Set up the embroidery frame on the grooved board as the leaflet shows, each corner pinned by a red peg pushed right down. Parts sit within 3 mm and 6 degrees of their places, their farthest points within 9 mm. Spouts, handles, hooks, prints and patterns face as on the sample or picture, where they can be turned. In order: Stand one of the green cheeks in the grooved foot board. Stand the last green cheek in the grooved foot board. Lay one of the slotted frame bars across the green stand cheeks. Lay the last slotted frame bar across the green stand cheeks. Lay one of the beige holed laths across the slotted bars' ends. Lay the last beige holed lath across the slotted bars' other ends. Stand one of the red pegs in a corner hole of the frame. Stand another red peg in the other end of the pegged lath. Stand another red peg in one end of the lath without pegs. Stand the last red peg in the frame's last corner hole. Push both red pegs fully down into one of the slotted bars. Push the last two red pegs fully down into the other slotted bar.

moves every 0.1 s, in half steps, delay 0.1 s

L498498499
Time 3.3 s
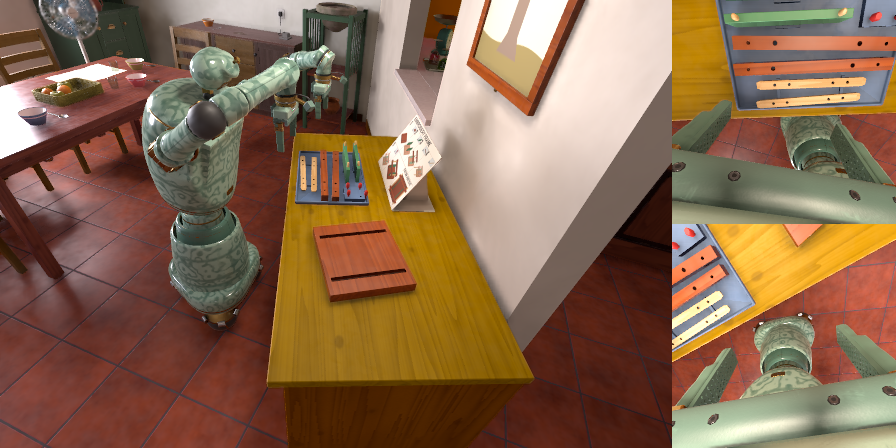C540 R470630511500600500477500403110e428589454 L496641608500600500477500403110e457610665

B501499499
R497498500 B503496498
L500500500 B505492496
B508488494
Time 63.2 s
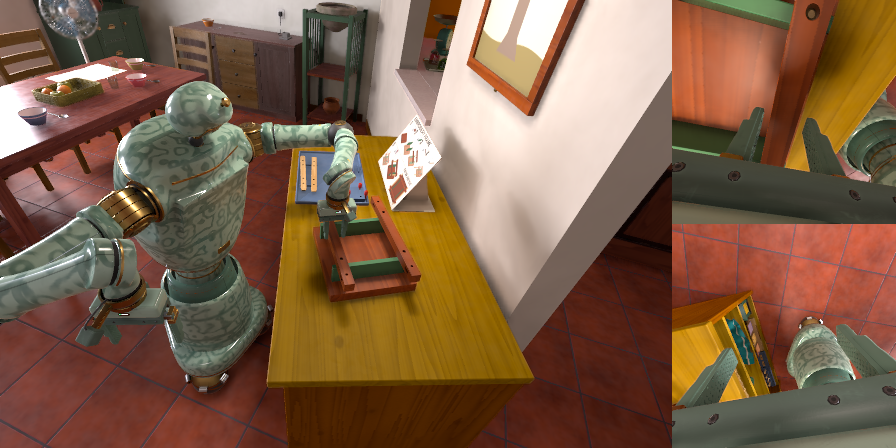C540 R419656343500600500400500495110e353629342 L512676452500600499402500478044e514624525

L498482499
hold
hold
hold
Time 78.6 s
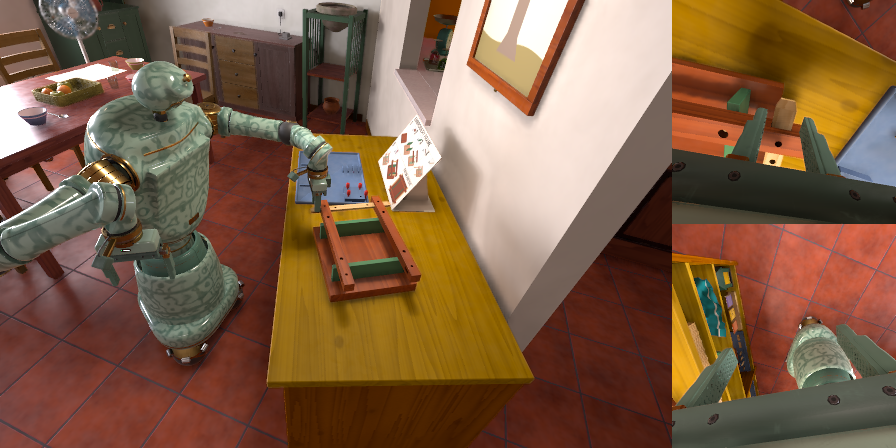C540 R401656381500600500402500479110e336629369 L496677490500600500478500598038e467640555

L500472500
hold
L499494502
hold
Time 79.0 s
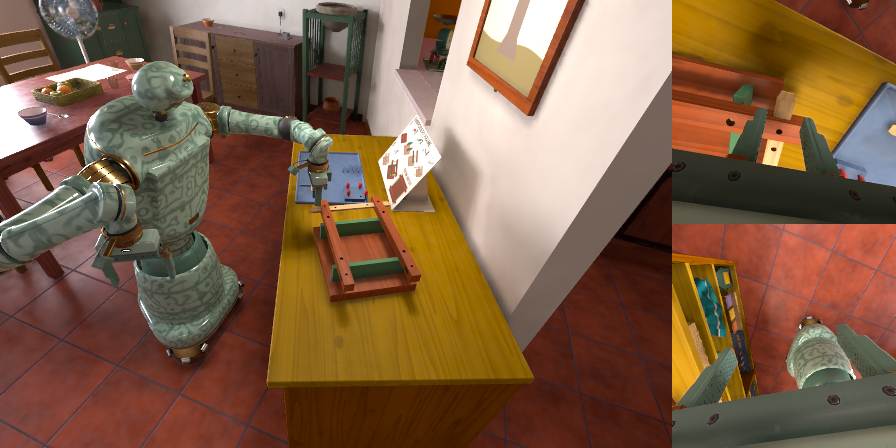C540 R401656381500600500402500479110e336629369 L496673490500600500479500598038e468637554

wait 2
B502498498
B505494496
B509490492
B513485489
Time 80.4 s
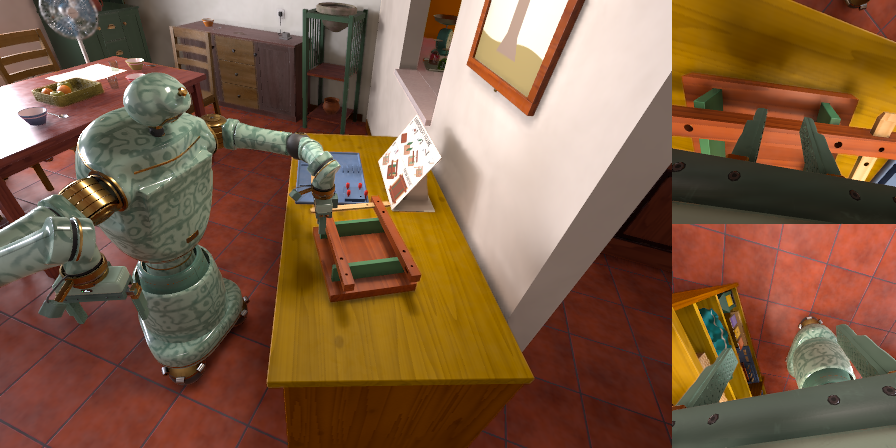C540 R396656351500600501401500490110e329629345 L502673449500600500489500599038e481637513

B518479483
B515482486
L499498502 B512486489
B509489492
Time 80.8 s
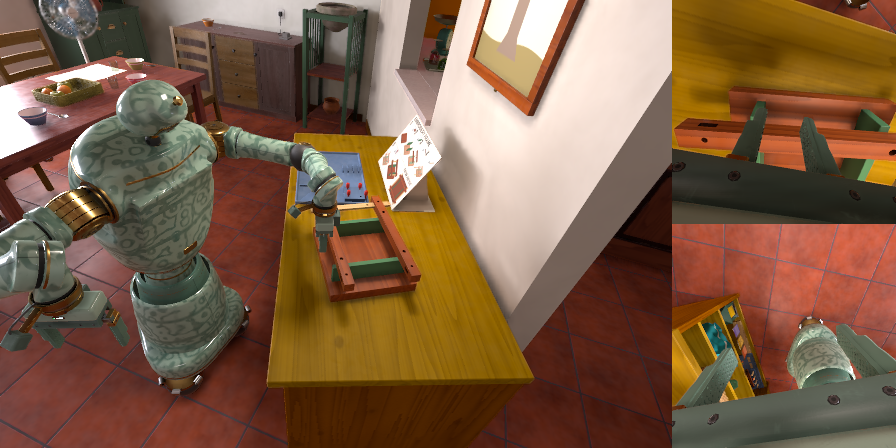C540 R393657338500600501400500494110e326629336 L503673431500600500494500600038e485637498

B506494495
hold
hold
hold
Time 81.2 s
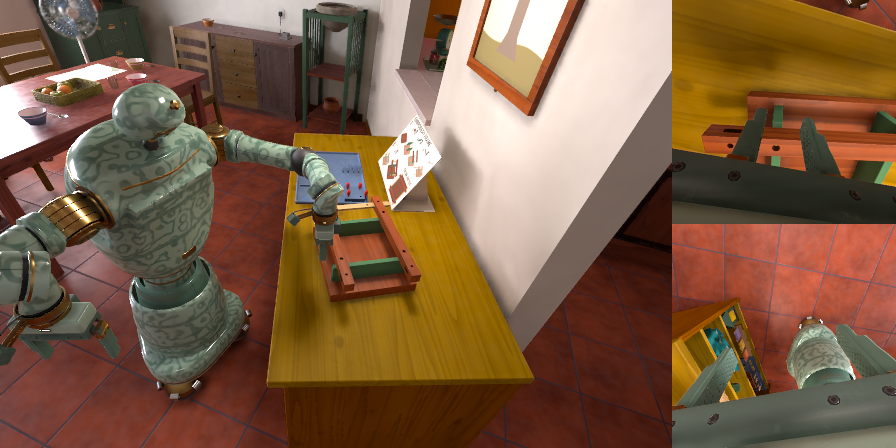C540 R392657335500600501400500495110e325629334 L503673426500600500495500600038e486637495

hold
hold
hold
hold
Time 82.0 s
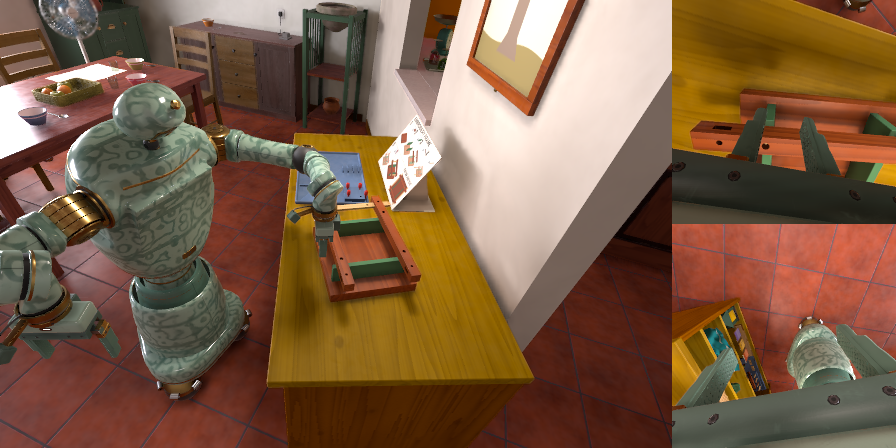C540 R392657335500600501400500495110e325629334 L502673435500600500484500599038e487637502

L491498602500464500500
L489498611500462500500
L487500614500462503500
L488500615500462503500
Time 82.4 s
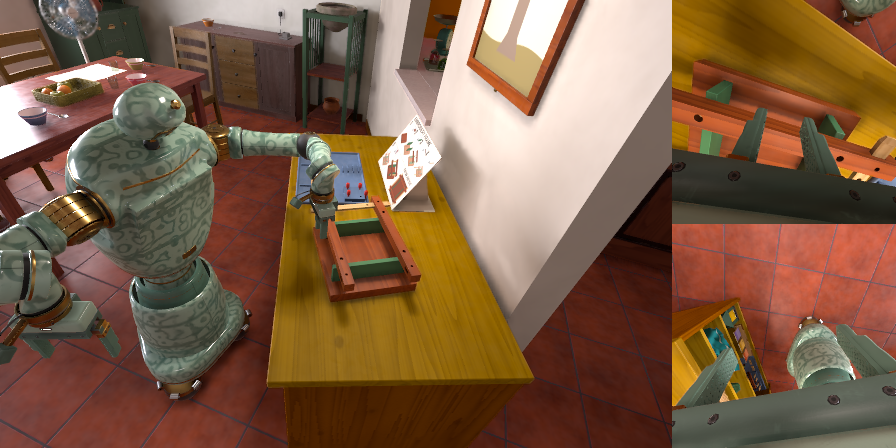C540 R392656335500600501400500495110e325629334 L501673455500600499462501592038e487635525

L488500615502460501500
L485498616502460501500
L487500614502460501500
L488500615502460501500
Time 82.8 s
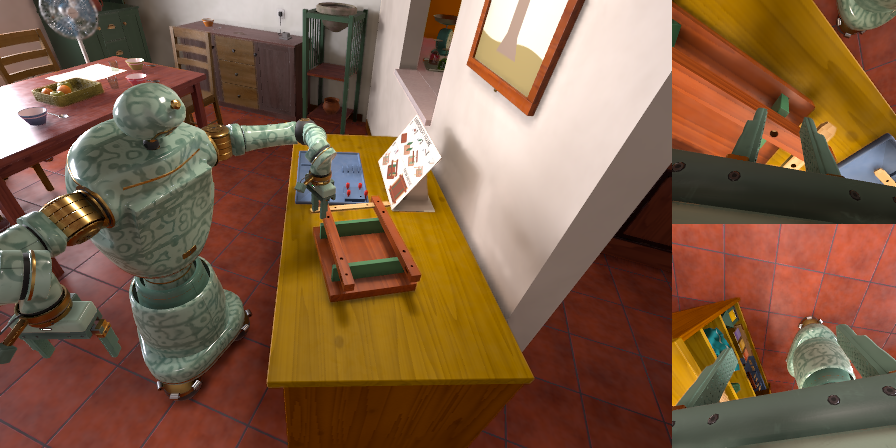C540 R392656335500600501400500495110e325629334 L499673479501600499437501578038e480633548

L488500615502462501500
L488500615502460501500
L488502615502460501500
L489506614502462501500
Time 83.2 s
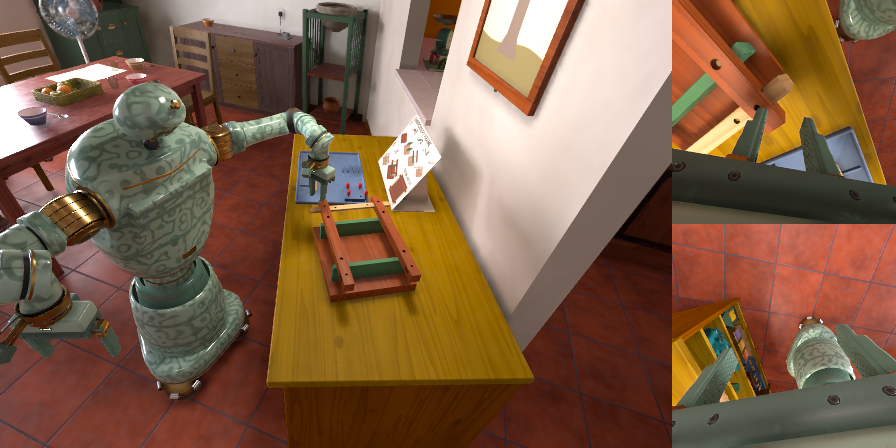C540 R392656335500600501400500495110e325629334 L497674502500600499418501557038e467633568

L488518613500462500500
L489530608500462500497
L489536608502462501500
L489540608502464501500
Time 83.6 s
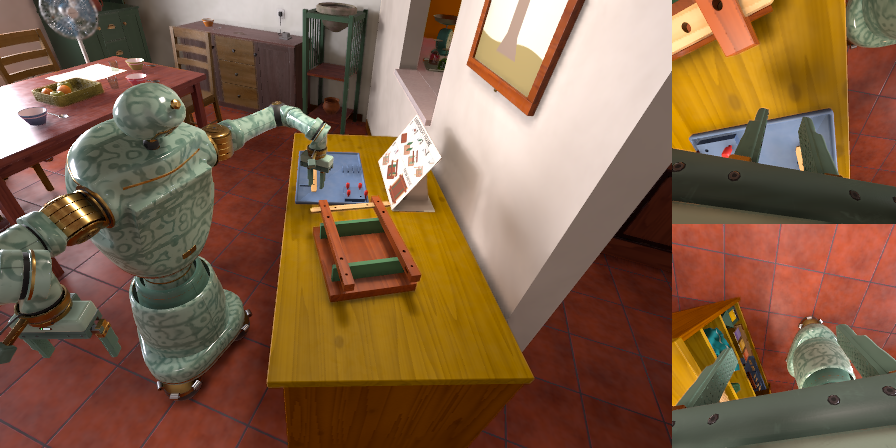C540 R392656335500600501400500495110e325629334 L495679525500600499405500533035e449634582

L488542605500464500500
L490540604500464500500
L489538598500466500500
L491534589501470498500e444502517
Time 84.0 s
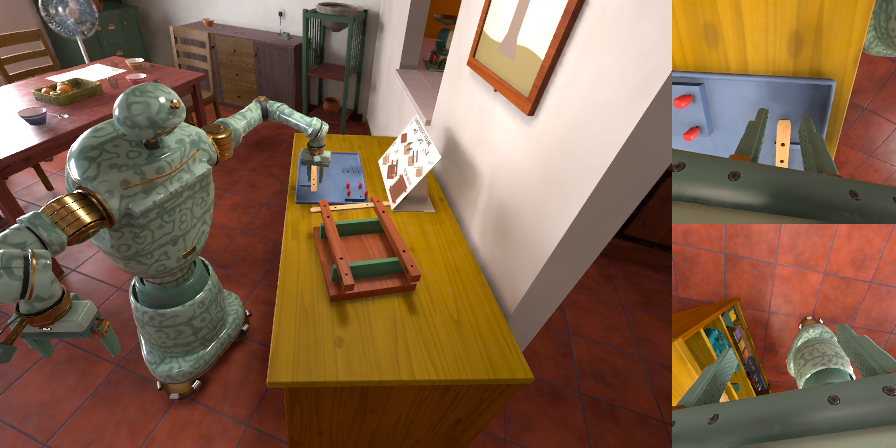C540 R392656335500600501400500495110e325629334 L493688547500600499400500507035e433633589

L492526565503478500500
L496516540503486500500
L498506519500494500500
L499500507500498500500
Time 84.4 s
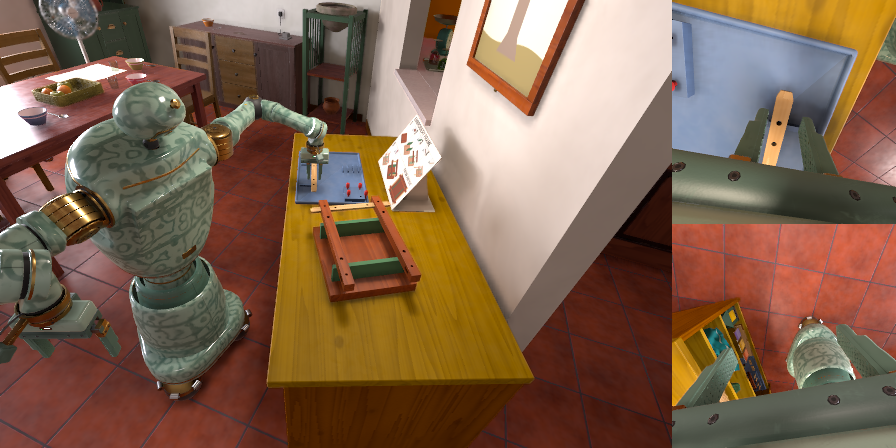C540 R392657335500600501400500495110e325629334 L492692557500600499400500496035e427633590

hold
hold
L500510497
L498522499
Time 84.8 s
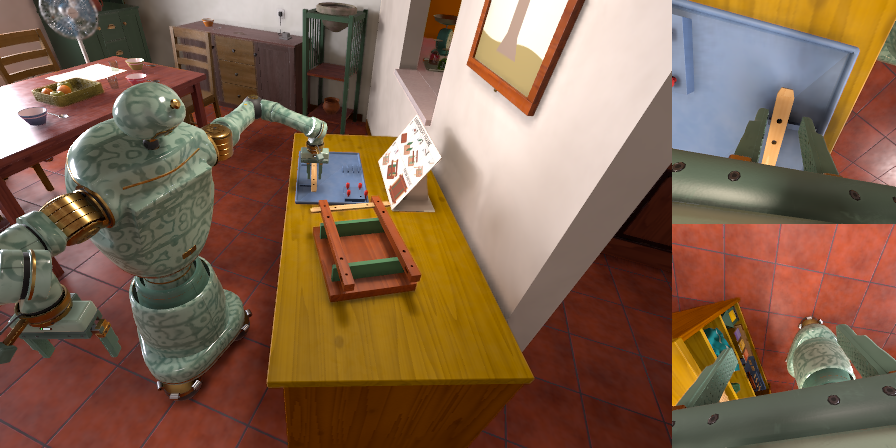C540 R392656335500600500400500495110e325629334 L492693557500600500400500495035e427633590

L498536499
L500544500
L500544500
L500540500
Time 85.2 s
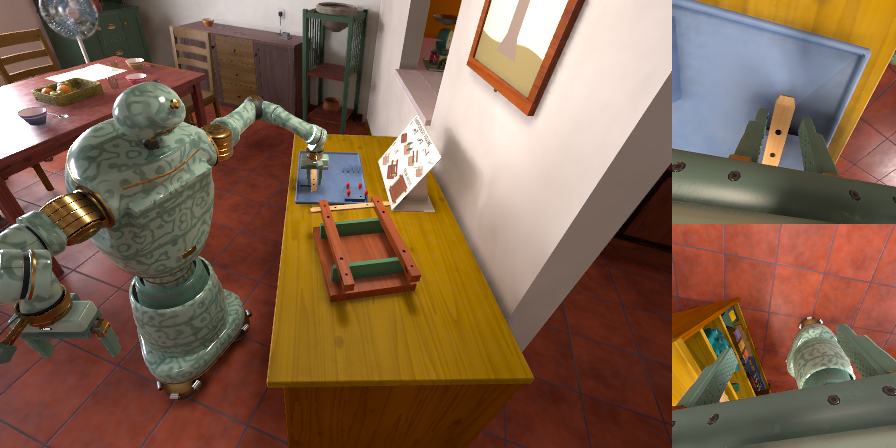C540 R392656335500600500400500495110e325629334 L492701557500600500400500496035e428633590

L500534500
L500526500e503508500
L499514502
hold
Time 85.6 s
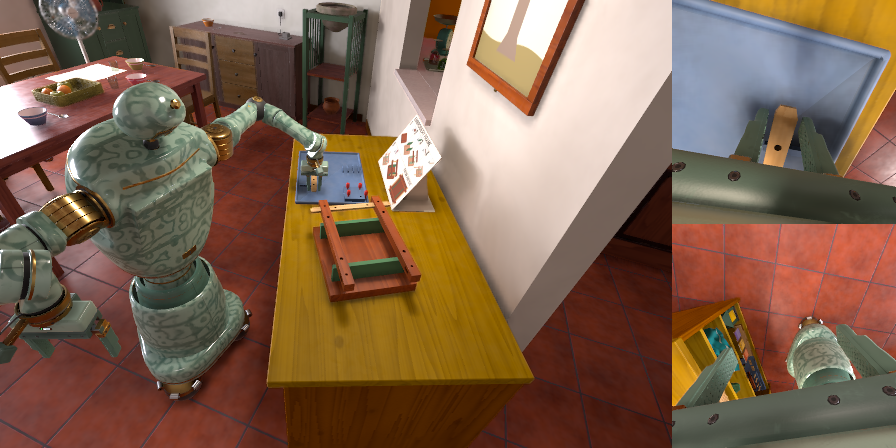C540 R392656335500600500400500495110e325629334 L492707557500600500400500496035e429635590

hold
L498498499500500500465
hold
hold
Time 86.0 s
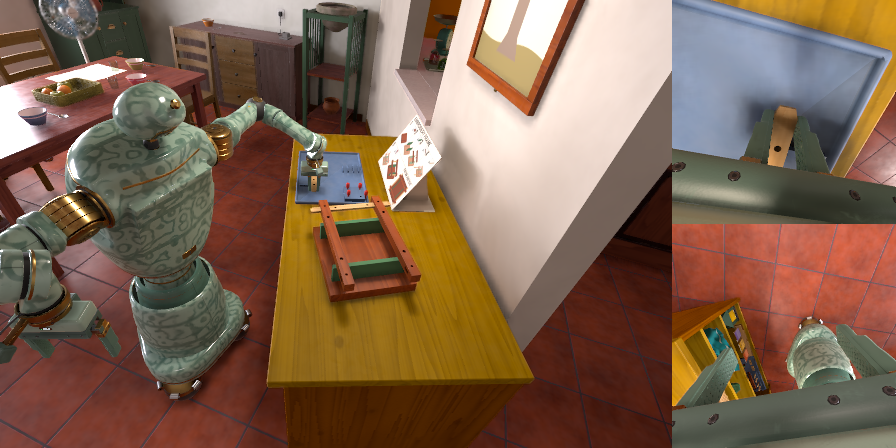C540 R392656335500600500400500495110e325629334 L492707557500600500400500495023e429635590

hold
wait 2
L500486500
L500472500
L498450499
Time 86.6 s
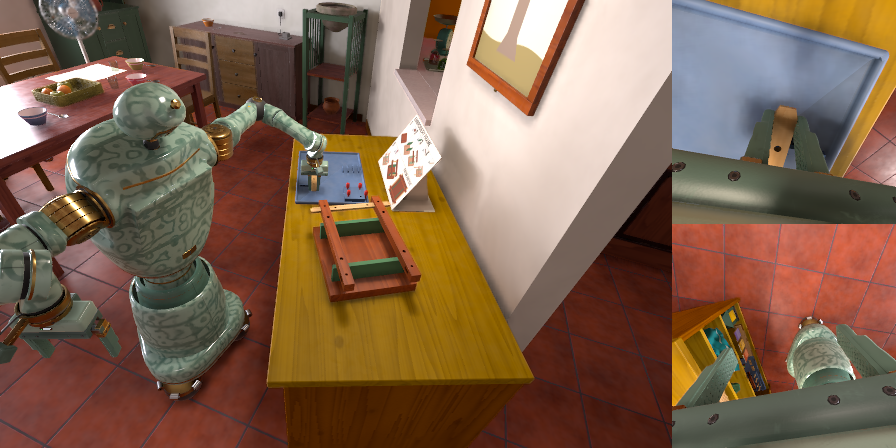C540 R392656335500600500400500495110e325629334 L492704556500600500400500496023e429634590

L496434489500502500500
L488434463500510500500
L481446437500516500500e512500497
L474462416500522500500e526504493
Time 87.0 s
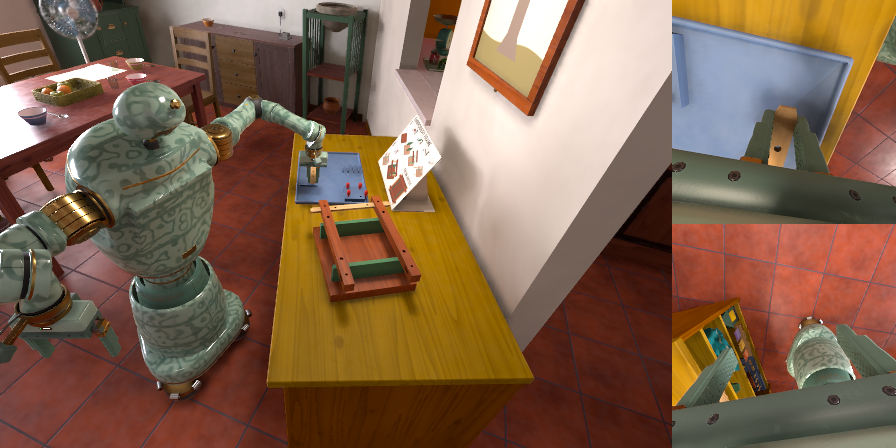C540 R392656335500600500400500495110e325629334 L490692549501600500400501502023e429633590

L470472402499524502500e539500490
L468478396499526502500e555502482
L469478397499526502500
L468478398500526500500
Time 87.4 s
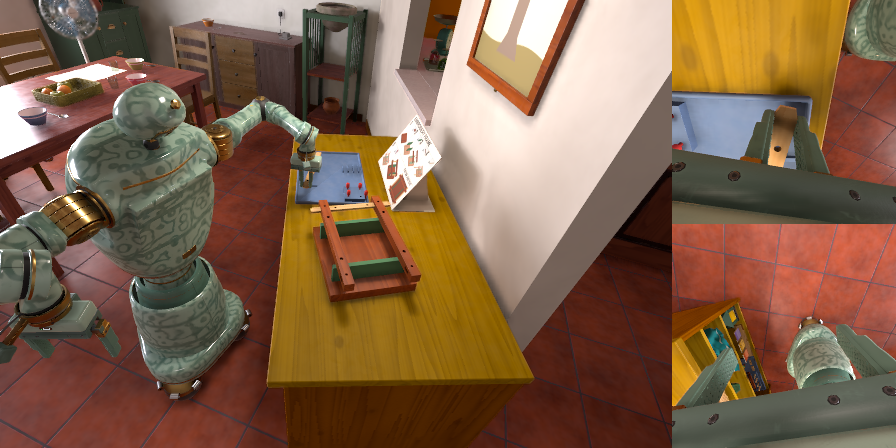C540 R392656335500600500400500495110e325629334 L483686529501600499402501520023e439633587

L466480397500526500500
L468478396499526502500
L469478397499524502500
L469478397500524500500
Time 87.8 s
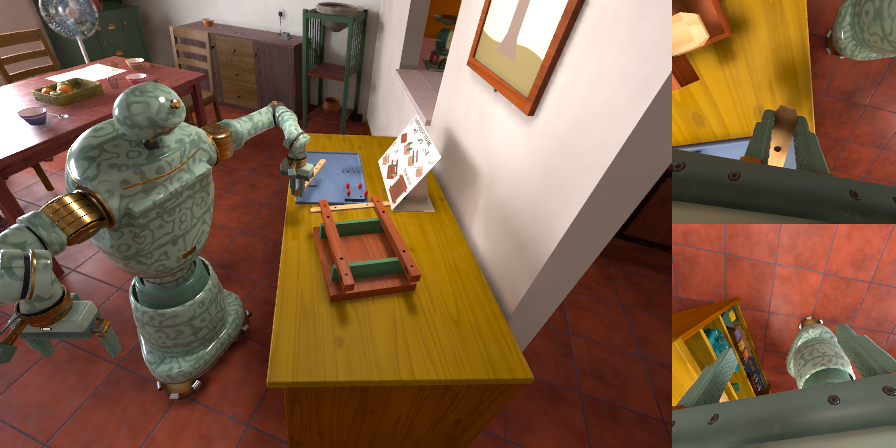C540 R392656335500600500400500495110e325629334 L476682507500600500407500537023e457634577

L471478398500526500500
L469476397499526502500e588492404
L469478397499526502500e579484399
L468478398498526499500
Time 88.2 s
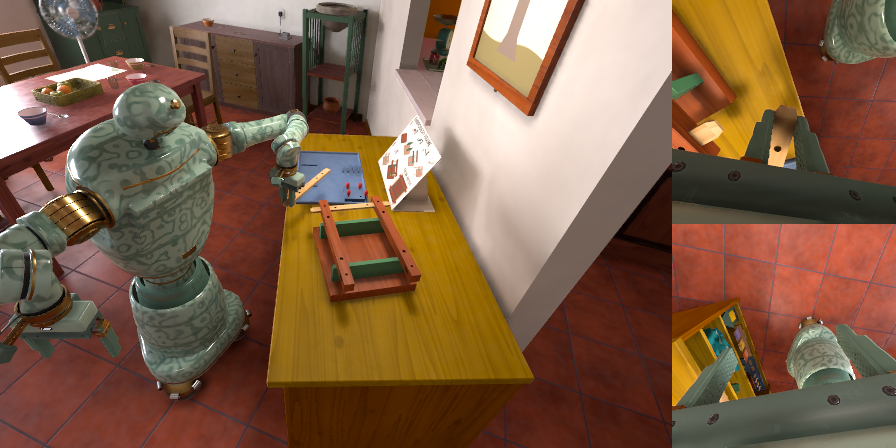C540 R392656335500600500400500495110e325629334 L470677485500600500416500554023e475633557

L468478398498526499500
L469484397499524502500
L470490395499524502500
L469496394497526500500
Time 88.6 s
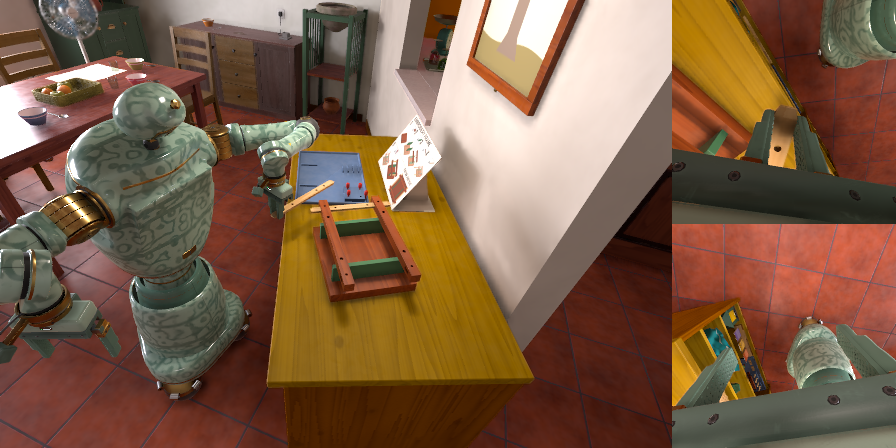C540 R392656335500600500400500495110e325629334 L463674464499600500427499568023e486630532

L468498396498526499500
L468500396498526499500
L469500394497526500500e498510384
L469500394497526500500e489514387
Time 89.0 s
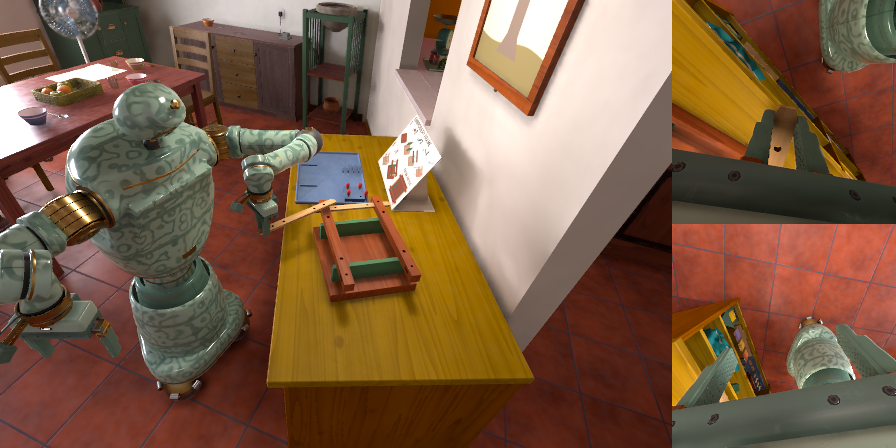C540 R392656335500600500400500495110e325629334 L456674442500600500442500581023e488629506

L470500395497524500500e480512390
L470500395498524499500e472510394
L469500394498526499500e465512396
L469500394497526500500e458514401
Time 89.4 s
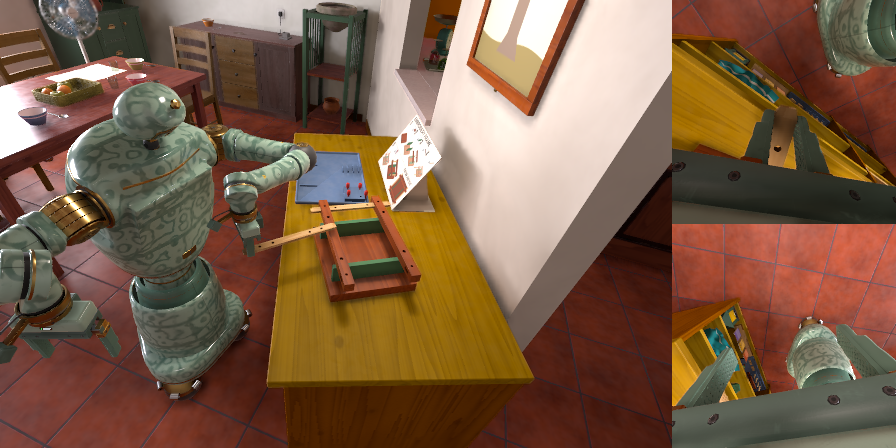C540 R392656335500600500400500495110e325629334 L449674420500600501458499591023e482631483

L472502397497526500500e452518406
L475520406498524499500
L479540417498520499500
L493548438498514499500
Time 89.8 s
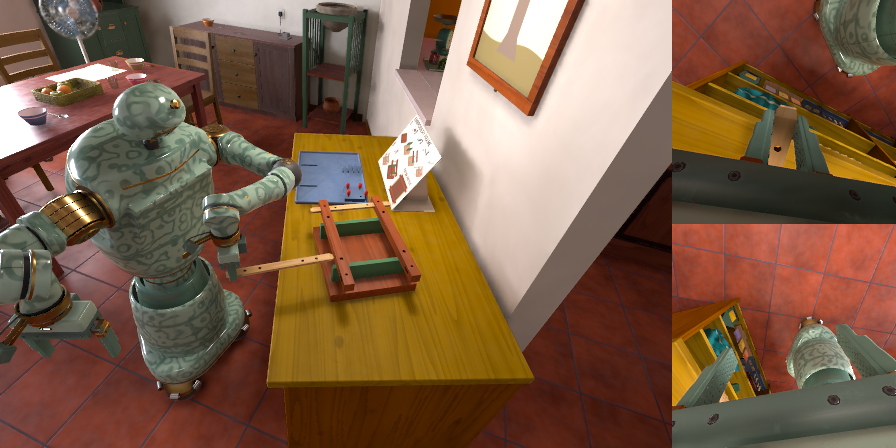C540 R392656335500600500400500495110e325629334 L442678400499600501474499597023e471637465

L510544462498510499500
L524526486
L527510501
L521502506
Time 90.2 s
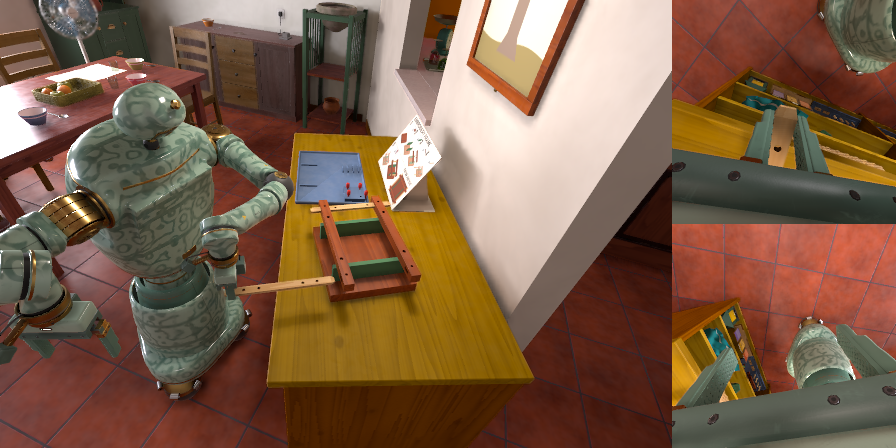C540 R392656335500600500400500495110e325629334 L446684395499600500479500598023e469642463

hold
hold
L500498500
hold
L504498501
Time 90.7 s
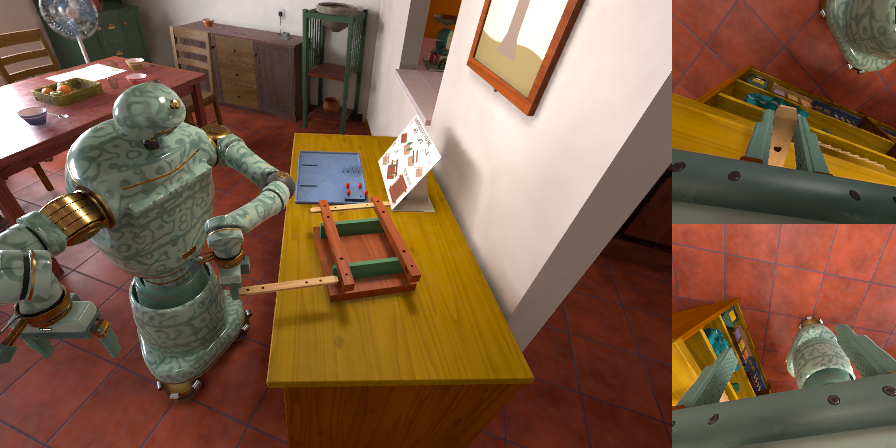C540 R392656335500600501400500495110e325629334 L446684395499600500478500598023e469642463

L508498503
L512498504
L512498504
L512498504
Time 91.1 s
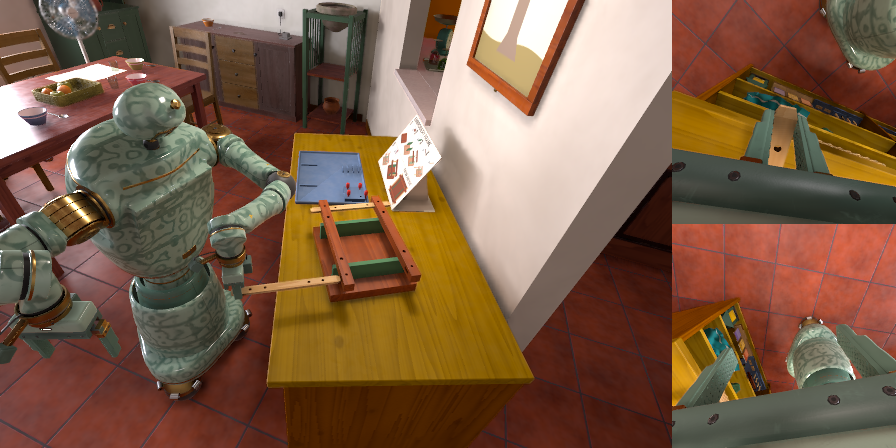C540 R392656335500600500400500495110e325629334 L449684396499600500478500598023e470642464

L510500503
L510500503
hold
hold
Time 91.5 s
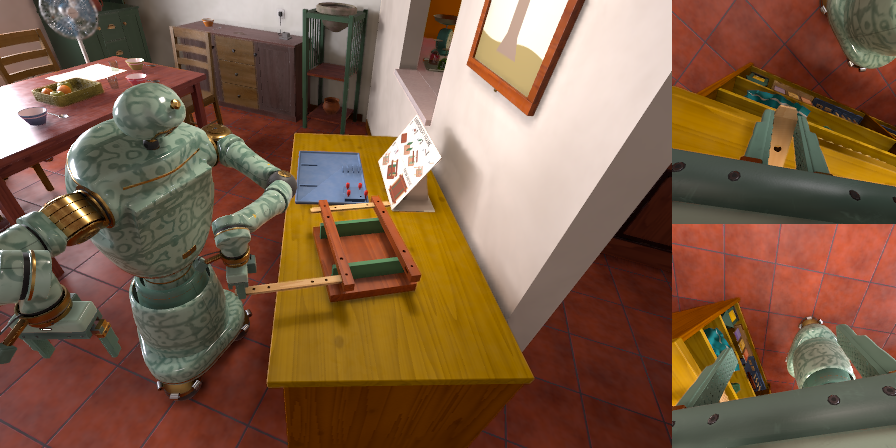C540 R392656335500600500400500495110e325629334 L451684396499600500478500598023e471642465

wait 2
L512498504
L525498507
L547498511
L562500515
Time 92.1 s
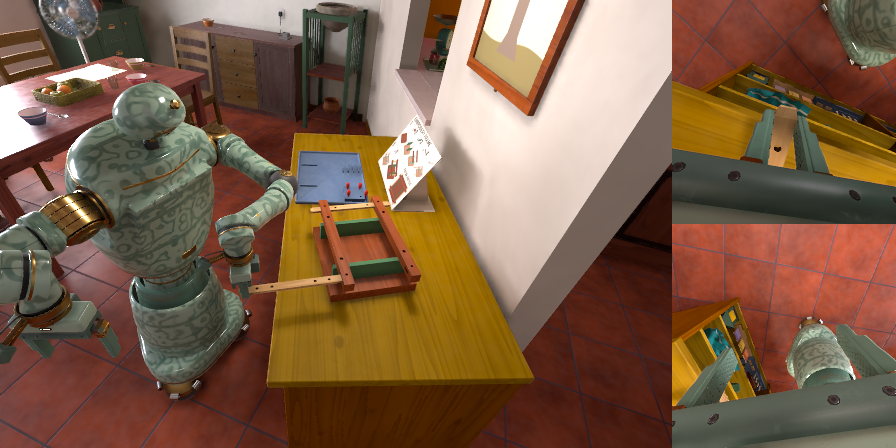C540 R392656335500600500400500495110e325629334 L454684397499600500478500598023e472643467

L572500518e517514526
L575498518498500499500
L578498518
L576498519
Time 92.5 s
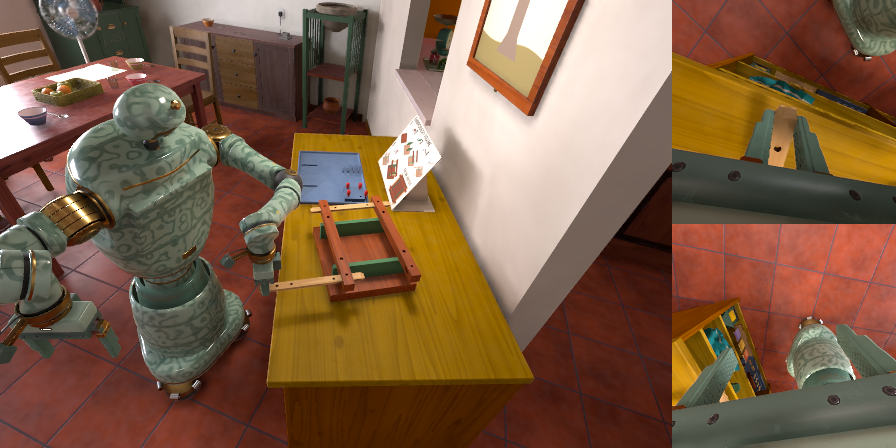C540 R392657335500600500400500495110e325630334 L470684400499600499479500598023e476645472

L575500518
L575500518
L573498517
L570498517
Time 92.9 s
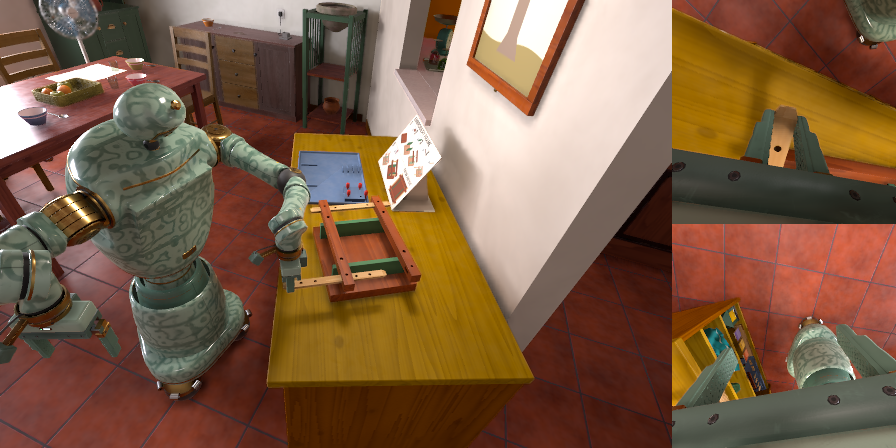C540 R392656335500600500400500495110e325630334 L485684404499600500479500598023e477645475

L556500513
L534500509
L515498504
hold
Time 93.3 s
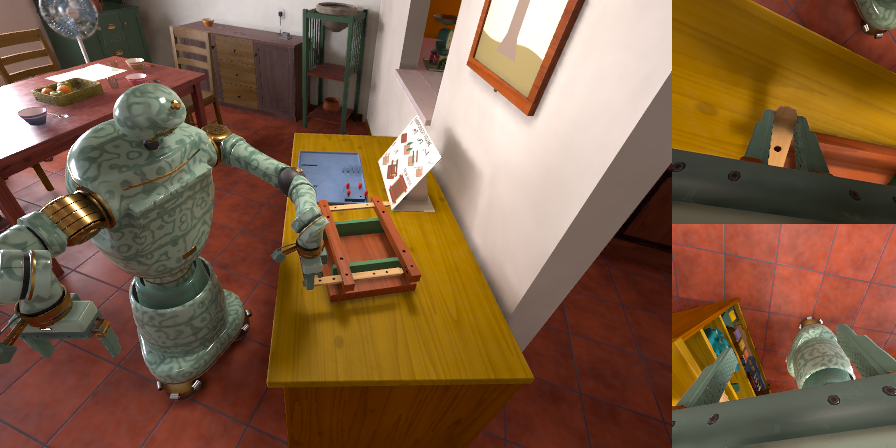C540 R392656335500600500400500495110e325630334 L496684406499600499479500598023e477645475

hold
hold
L502498501
L506498502
L509498505
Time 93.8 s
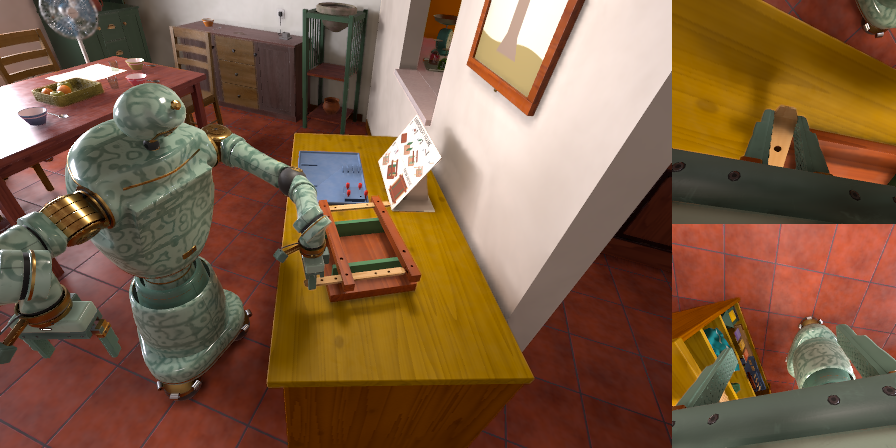C540 R392656335500600500400500495110e325630334 L496684407499600499479501598023e477645475

L510500503
L512500504
L510498503
L508498503
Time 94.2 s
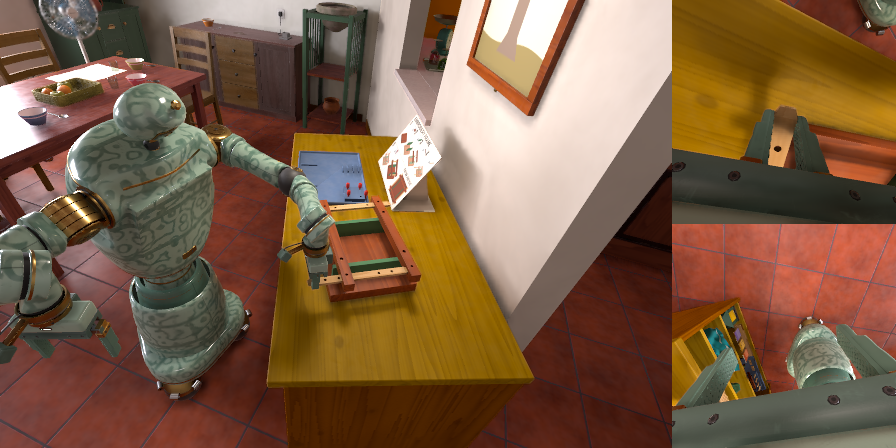C540 R392657335500600500400500495110e325630334 L499684407500600499479500598023e477645475

L504498501
L502498501
hold
hold
L508498503
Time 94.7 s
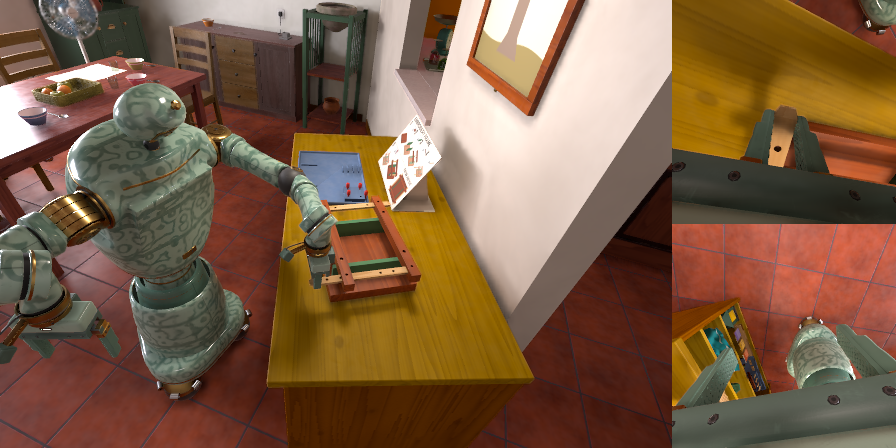C540 R392656335500600500400500495110e325630334 L500684407499600499479501598023e477644475

L516498505
L529498508
L538500510
L544500509
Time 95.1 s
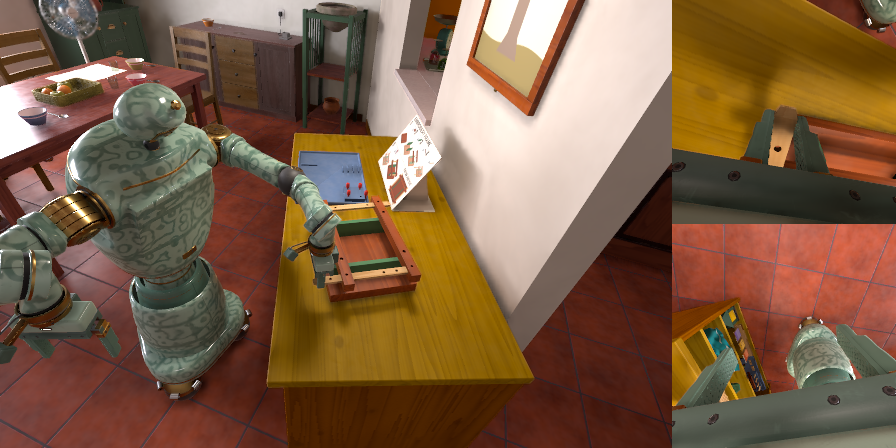C540 R392656335500600500400500495110e325630334 L504684408499600499479500598023e477644474

L544498509
L534498509
L523498506
L512498504
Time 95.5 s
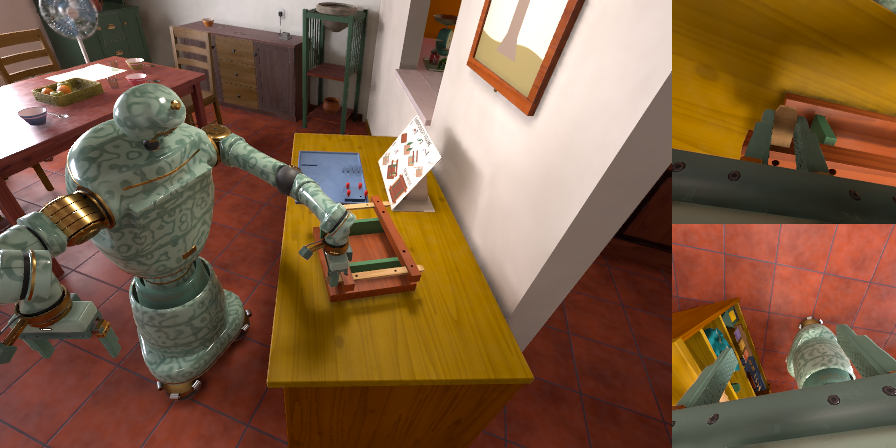C540 R392657335500600500400500495110e325630334 L512684410499600499479500598023e476641472

hold
hold
hold
L500500500502500501515
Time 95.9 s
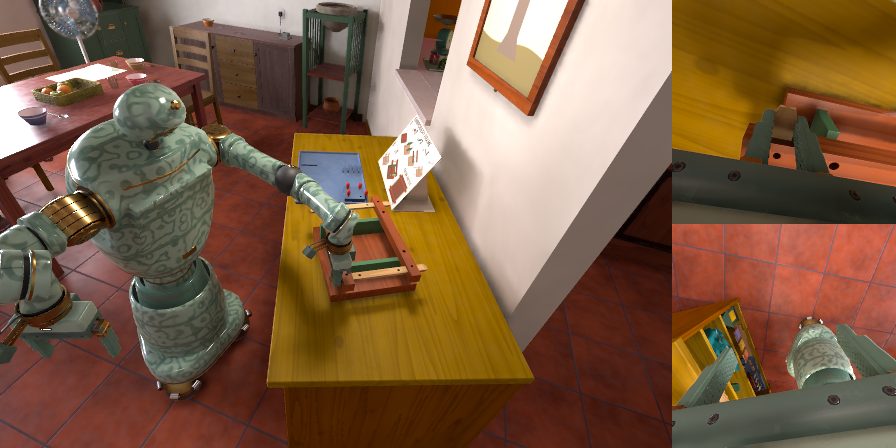C540 R392656335500600500400500495110e325630334 L513684410499600499479501598023e476641472

hold
hold
L499498502
hold
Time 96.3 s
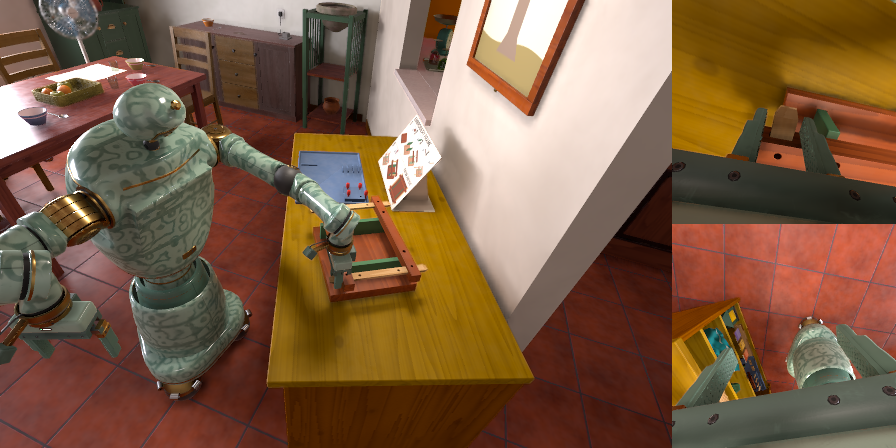C540 R392656335500600500400500495110e325630334 L513684410499600500479500598038e475641471

hold
hold
L500486500
L500470500
L501446506500496500500
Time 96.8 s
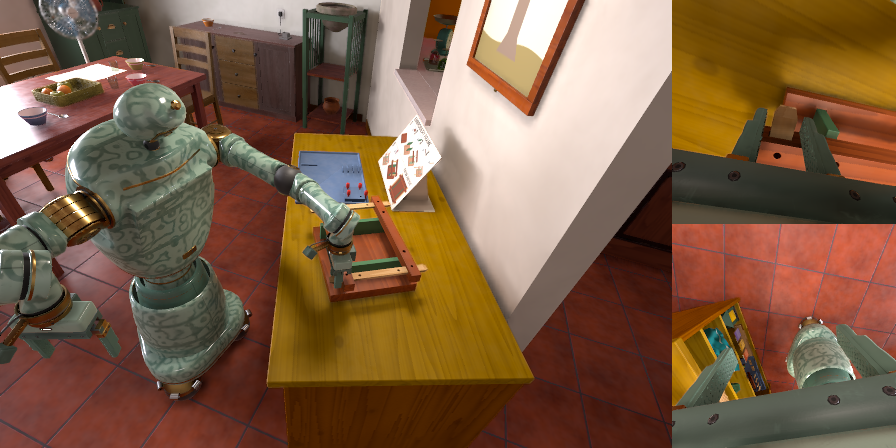C540 R392657335500600500400500495110e325630334 L513683410499600500479500598038e475639470

L502434520500492500500
L510448551497480500500
L518472583496468502500
L522492604495460503500
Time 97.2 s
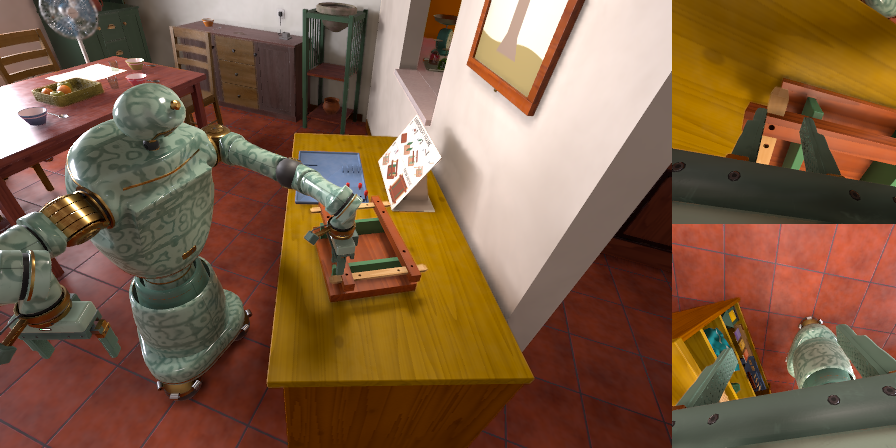C540 R392657335500600501400500495110e325630334 L515672417499600499469501595038e481637481

L523500610495456503500
L523504610495456503500
L525504611495456503500
L525504611496456505500
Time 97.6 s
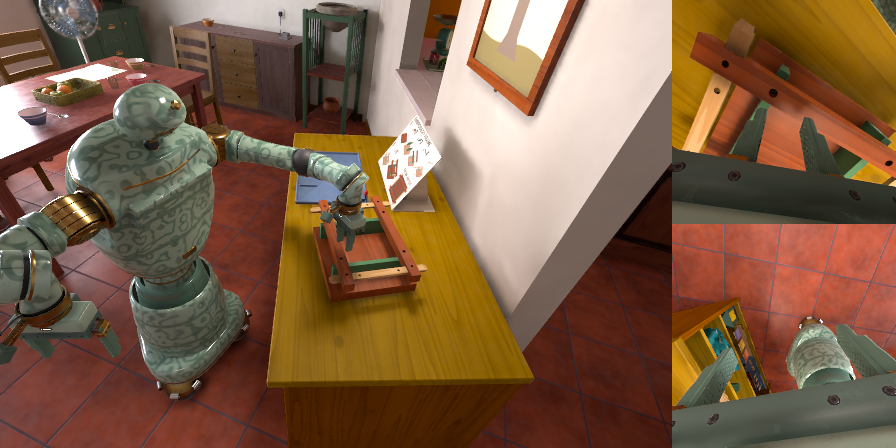C540 R392657335500600501400500495110e325630334 L521671442499600493438505578038e488640506

L523504610496456505500
L525504611495454503500
L526502609496454502500
L526500609496456502500
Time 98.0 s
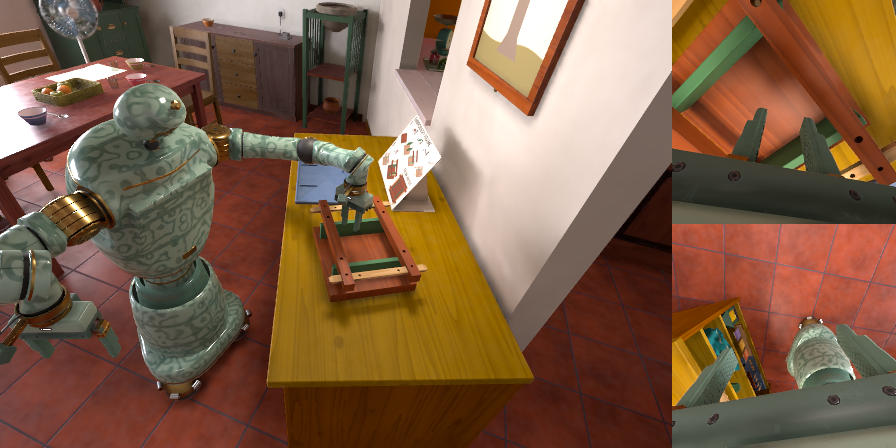C540 R392657335500600501400500495110e325630334 L526672462499599490418505557038e487640527

L524502608495458503500
L526502609495456503500
L526502609496456502500
L526502609496456502500
